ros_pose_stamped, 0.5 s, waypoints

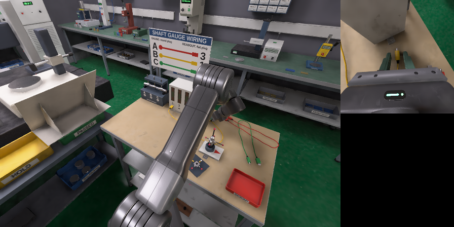R 543 -504 22, 58 17 -80, 28 -96 0, 34. Base. Camera -87 -30 681, 73 -24 -64, -31 -95 0
pose: {position: {x: 0.5432, y: -0.5043, z: 0.0224}, orientation: {x: -0.938, y: -0.135, z: -0.315, w: 0.048}}
gripper: {position: 0.0337}
base: {forward: 0.0000, left: 0.0000, turn_left: 0.000}

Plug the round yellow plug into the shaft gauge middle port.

pose: {position: {x: 0.5443, y: -0.5036, z: 0.0177}, orientation: {x: -0.937, y: -0.135, z: -0.318, w: 0.046}}
gripper: {position: 0.0000}
base: {forward: 0.0001, left: -0.0001, turn_left: 0.000}
